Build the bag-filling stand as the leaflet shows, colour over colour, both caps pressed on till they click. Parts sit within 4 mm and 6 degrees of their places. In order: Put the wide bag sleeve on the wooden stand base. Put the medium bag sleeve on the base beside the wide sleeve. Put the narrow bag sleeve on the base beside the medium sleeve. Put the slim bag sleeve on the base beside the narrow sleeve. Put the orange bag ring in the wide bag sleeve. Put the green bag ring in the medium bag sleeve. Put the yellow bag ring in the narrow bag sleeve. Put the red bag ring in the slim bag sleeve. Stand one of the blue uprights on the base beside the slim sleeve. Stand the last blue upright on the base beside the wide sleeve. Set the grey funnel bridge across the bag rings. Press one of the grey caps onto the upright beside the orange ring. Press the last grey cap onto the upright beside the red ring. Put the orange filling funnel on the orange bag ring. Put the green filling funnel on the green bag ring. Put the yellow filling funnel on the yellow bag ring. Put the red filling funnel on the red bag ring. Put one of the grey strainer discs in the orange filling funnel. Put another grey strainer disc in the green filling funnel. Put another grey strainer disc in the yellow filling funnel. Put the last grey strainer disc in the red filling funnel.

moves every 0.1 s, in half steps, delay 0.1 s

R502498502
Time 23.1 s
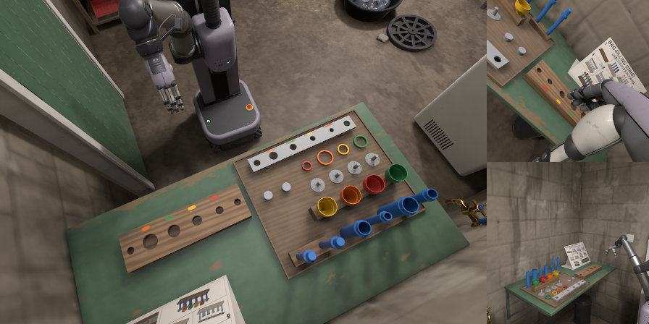C569 R450642355500600500535500406081t513490603i518589604m503590605r489590602e444649430

R502496502
R500490502e500492500
R500482502e502482502
R500472502e503470503
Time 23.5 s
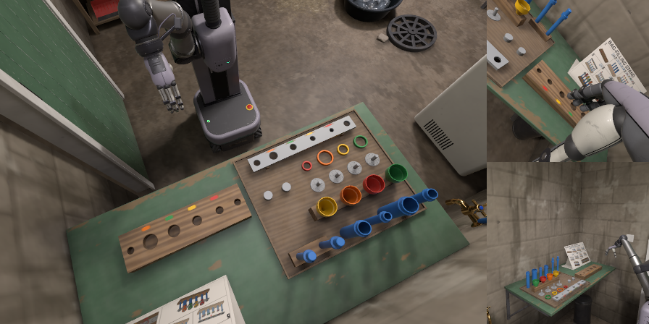C569 R450641355500600500535500406081t513490603i518589604m503590605r489590602e443649429

R502462502e502462502
R502452502e500454500
R502442502e495448497
R502434502e488446490
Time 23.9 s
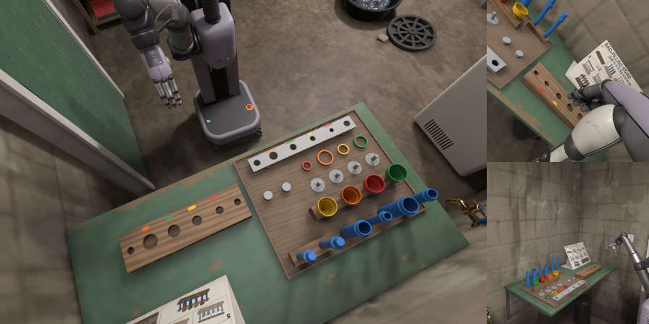C569 R450635355500600500535500406081t513490603i518589604m503590605r489590602e443644429

R500430502e480448484
R500434502e485448487
R502440502e492448493
R502444502e498446498
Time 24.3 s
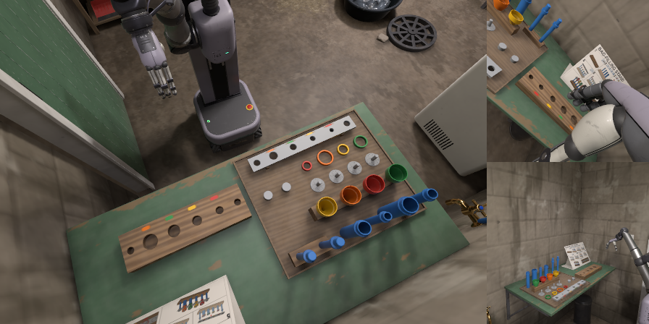C569 R450624355499600500535500406081t513490603i518589604m503590605r489590602e441635427

R502446502e503444503
R502444502e502444502
R502442502e500444500
R502440502e497446497
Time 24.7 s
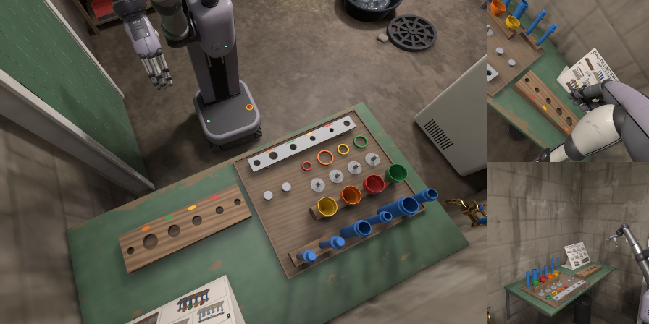C569 R450614355499600500535500406081t513490603i518589604m503590605r489590602e441624427

R500442502e500444500
R500444502e505442503
R502444502e503442503
R502444502e503442503
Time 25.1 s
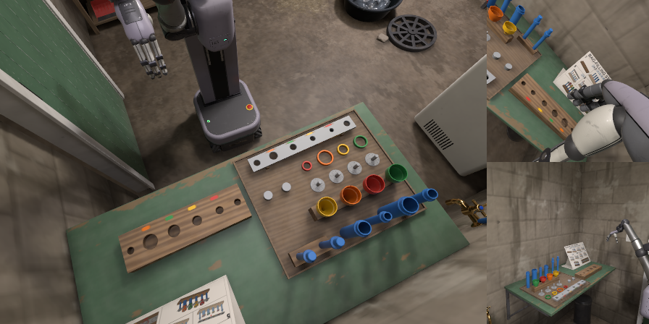C569 R450605355500600500535500406081t513490603i518589604m503590605r489590602e441615427

R502442502e500444498
R500440502e497446497
R502442502e500444498
R500442502e498444500
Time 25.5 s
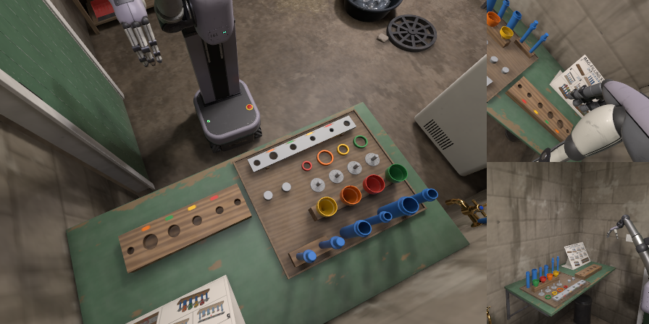C569 R450597355500600500535500406081t513490603i518589604m503590605r489590602e441608427

R502444502e503442503
R503442503e503442503
R503444503e503442503
R502444502e500444500
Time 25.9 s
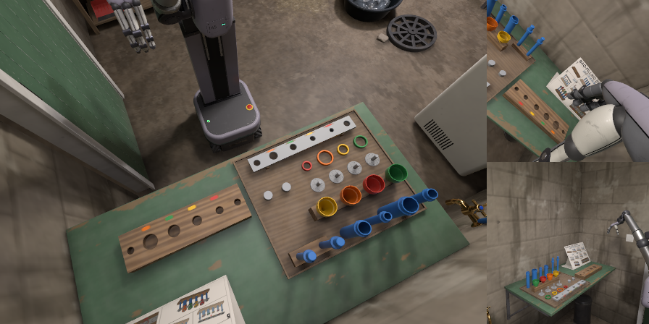C569 R450588355500600500535500406081t513490603i518589604m503590605r489590602e441598427

R502442502e497446497
R502444502e502444500
R500442502e500446498
R502444502e502444502
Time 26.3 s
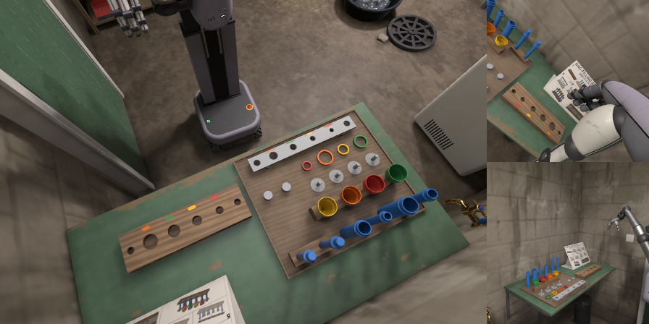C569 R450579355500600500535500406081t513490603i518589604m503590605r489590602e441589427

R502442502e500444500
R502442502e500442502
R501444504e505440505
R501450504e513440513
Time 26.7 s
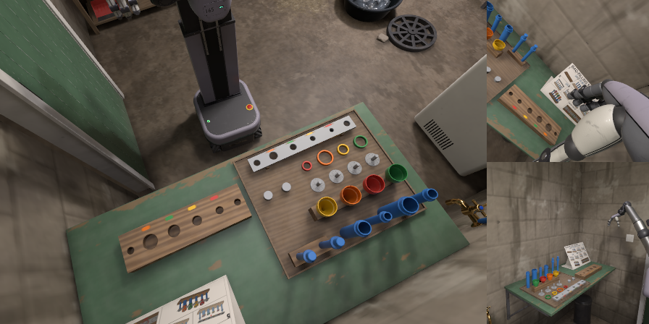C569 R450569355500600500535500406081t513490603i518589604m503590605r489590602e441580427

R503460503e520446516
R502470502e515460511
R502480502e507476505
Re500490502
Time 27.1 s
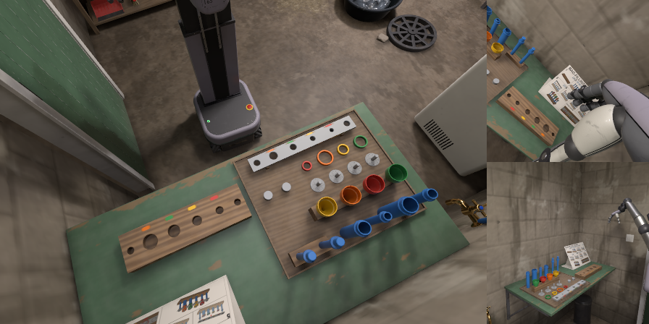C569 R450563355500600500535500406081t513490603i518589604m503590605r489590602e443571429

hold
hold
hold
R503498503
B505502501
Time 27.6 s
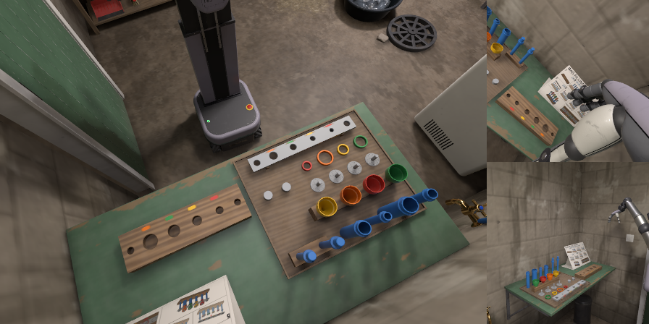C569 R450563355500600500535500406081t513490603i518589604m503590605r489590602e444570430

B514505503
B524508506
B533512509
B542515511
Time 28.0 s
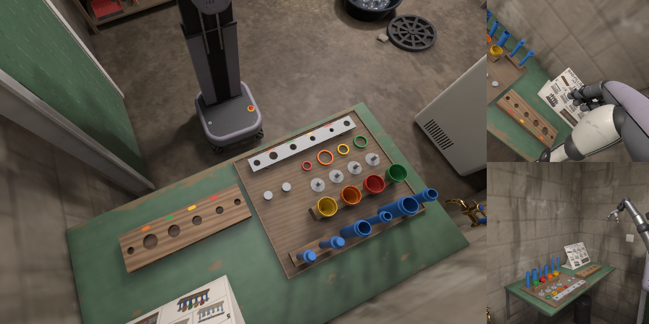C569 R454562352500600499536499407081t513490603i518589604m503590605r489590602e448570425

B549518512
B555520513
B560522515
B563523516
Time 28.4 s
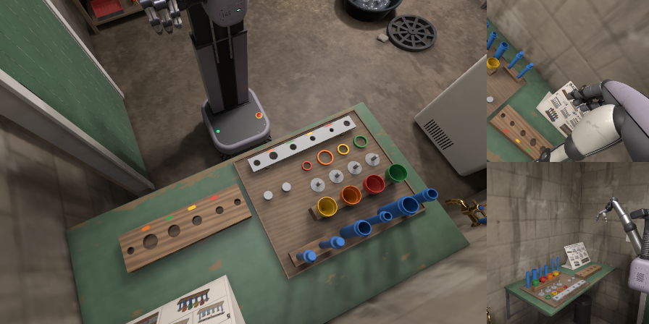C569 R474563335500600500539500408081t513490603i518589604m503590605r489590602e465570409

B564523516
B564523516
B562523516
B559522515
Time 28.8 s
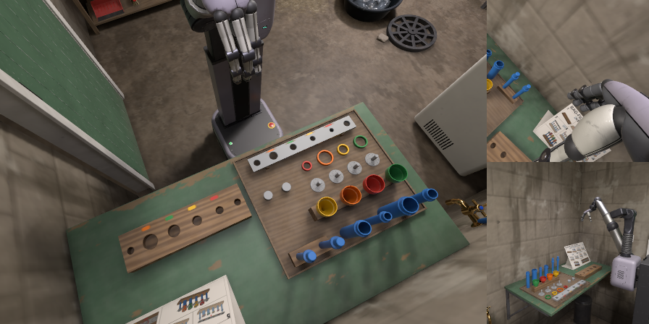C569 R501563313500600500544500410081t513490603i518589604m503590605r489590602e488570387

B554520513
B548517512
B541515510
B533512508
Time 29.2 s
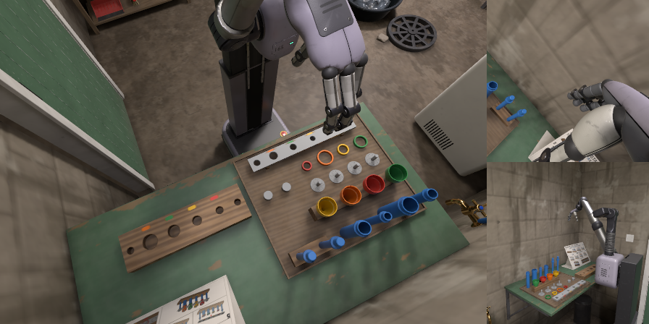C569 R525563296499600500547500412081t513490603i518589604m503590605r489590602e509570369

B523508506
B513504504
hold
hold
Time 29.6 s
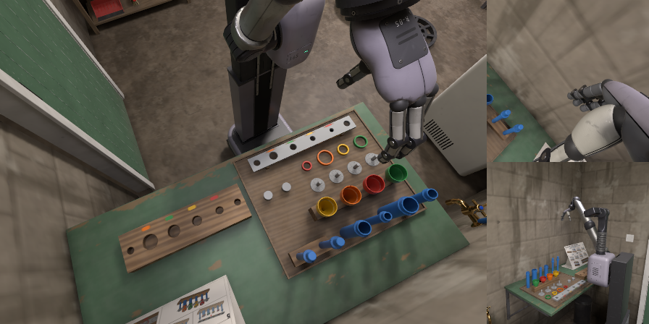C569 R537563288499600500549500413081t513490603i518589604m503590605r489590602e518570362

hold
hold
hold
hold
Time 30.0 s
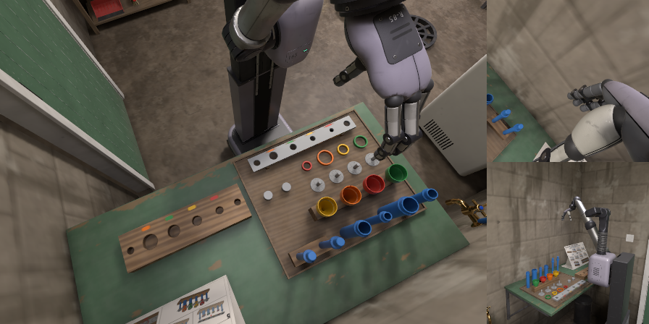C569 R535563289500600500549500413081t513490603i518589604m503590605r489590602e518570361

hold
hold
hold
Rr500496501
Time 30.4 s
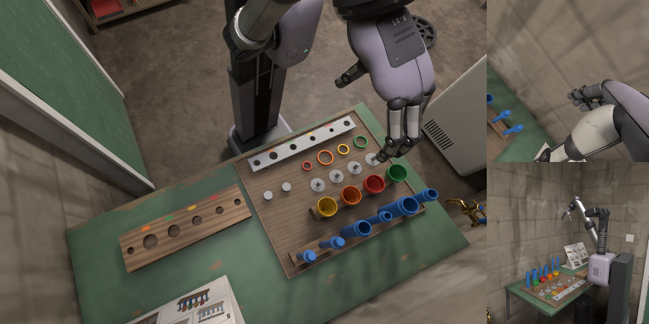C569 R536563289500600500549500413081t513490603i518589604m503590605r489590602e518570361

Ri501500500m501500500r500476499
Ri502500500r501449481
Rm502500500r502450459
Rr503470459
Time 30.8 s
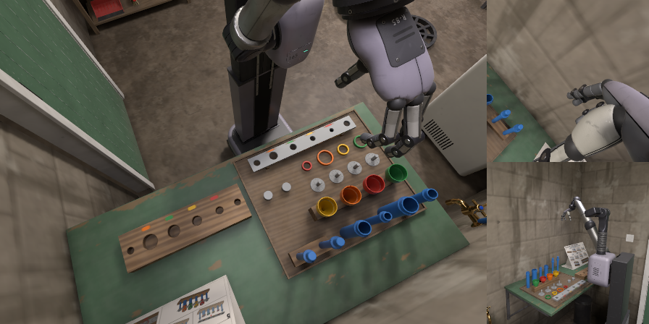C569 R536563289500600500549500413081t513490603i519589604m504590605r488551595e518570361

Rr502492471
hold
Rr500500495
R502500502r500500498
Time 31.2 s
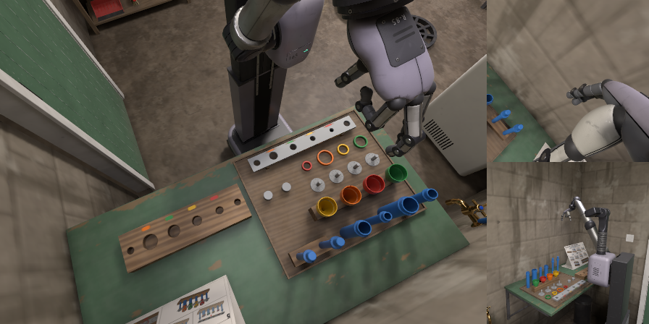C569 R536563289500600500549500413081t513489603i520589604m505590605r492534557e518570361

R503506497502502500500
R505520487504504501500
R509538474507508503500e505508487
R513562456511512506500e504514481
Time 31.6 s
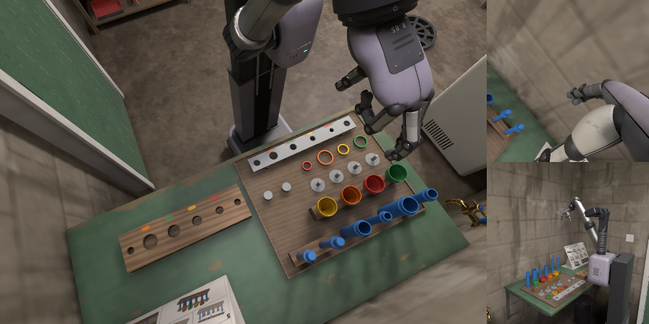C569 R536564287499600501548501412081t513489603i520589604m505590605r492534556e519570361

R519586445514516507500e509518474
R523610436517518511500e513524466
R530632430517518513500e517530464
R536652431516518517500e518534459
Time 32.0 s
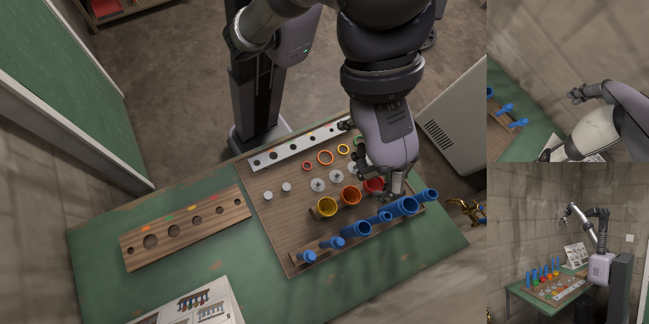C569 R538579278496599510540510409081t513489603i520589604m505590605r492534556e520573357

R545668433515514521500e519540457
R555682441511510524500e521544456
R565690451509504523500e521548456
R578694464505496521500e522550458
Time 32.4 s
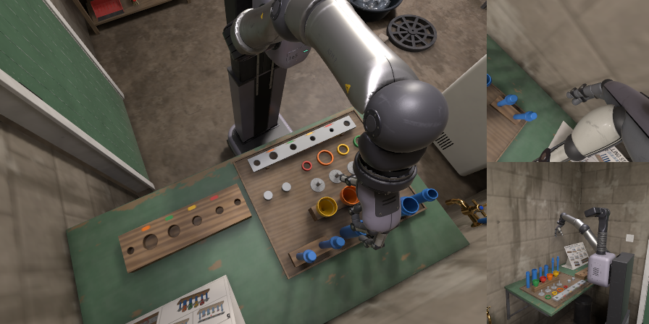C569 R545607267485597519530523407081t513489603i520589604m505590605r492534556e523579349

R590692480500490518500e522550458
R603684496497482515500e519552463
R617672511493474508500e517552466
R628654525489468498500e513550466
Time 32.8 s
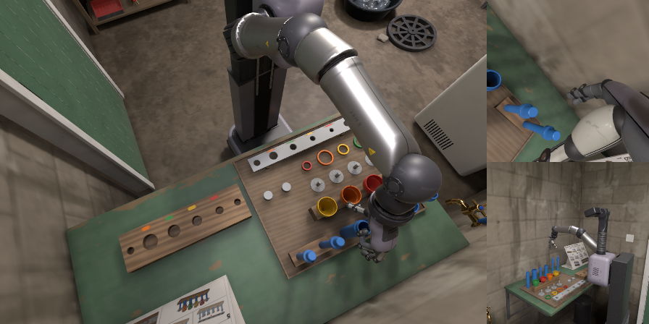C569 R562642264473595518534527410081t513489603i520589604m505590605r492534556e527590341

R638634540488466490500e512548471
R642610551488464482500e509546476
R642588559489464476500e507542478
R637564564492466471500e506538480
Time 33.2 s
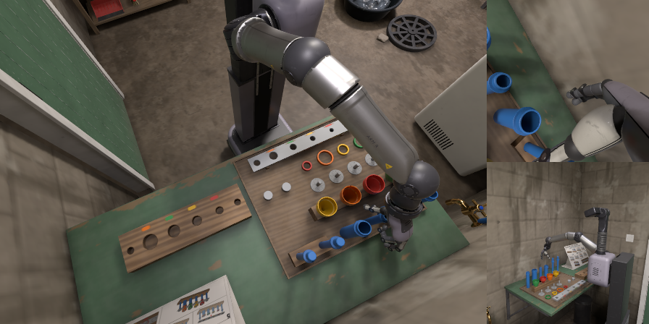C569 R582661269476597508551520416081t513489603i520589604m505590605r492534556e529596338

R627544566494468471500e504536483
R610526562494472471500e501530485
R592514556494476473500e499524488
R571504546497482476500e500518492
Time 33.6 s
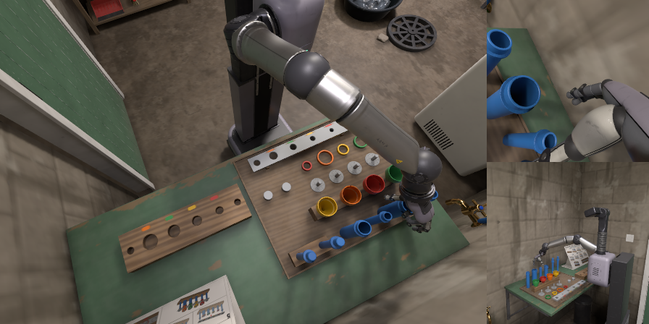C569 R602669278491600502567507426081t513489603i520589604m505590605r492534556e530602335

R548500534499488484500e501512494
R527498521500492490500
R512498510
hold
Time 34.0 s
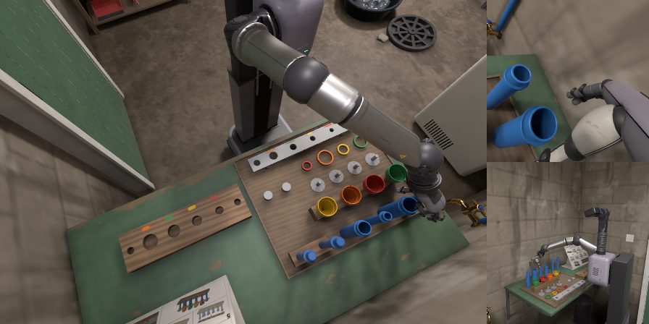C569 R611669283499600500572501431081t513489603i520589604m505590605r492534556e530605334

hold
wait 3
R499498504
R499496506
hold
